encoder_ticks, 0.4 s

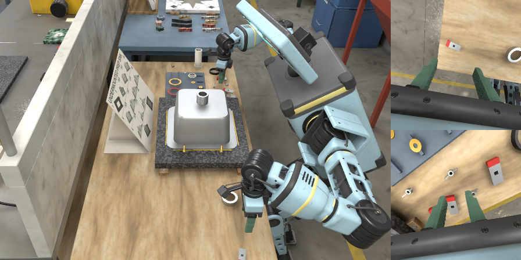R joints 130 101 -101 123 -94 88 42, 340 -497 59, 0 -1 -100, -33 -94 1, 35. L joints 142 93 -88 118 99 -109 25, 365 483 194, 0 0 -100, -3 -100 0, 66. Torso joints 320. Base. Camera 569 1157 1076, -5 -77 -63, -100 4 3
3529,3196,896,3448,982,3046,2523,35,3662,3100,1045,3387,3174,812,2334,66,320,0,0,2048

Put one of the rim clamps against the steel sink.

3528,3195,894,3441,982,3042,2518,35,3662,3095,1045,3387,3175,811,2339,66,320,-38,38,2048
